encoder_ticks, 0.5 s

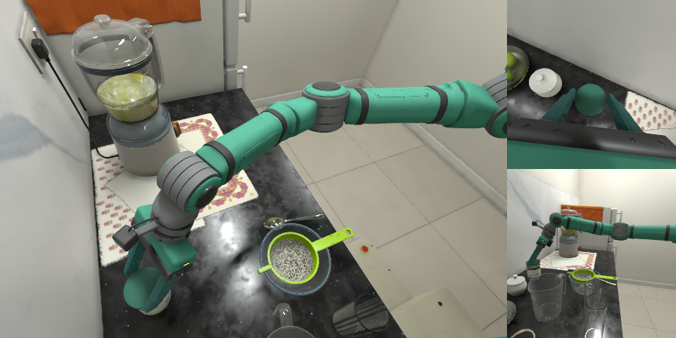R joints -60 82 -74 60 -110 69 11, 59 886 116, -16 50 -85, 95 30 0, 78. Camera -131 771 668, 54 -30 -78, -40 -91 7
1368,2986,1203,2732,793,2828,2171,78

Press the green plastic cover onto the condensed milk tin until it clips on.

1369,2985,1202,2733,793,2827,2171,68
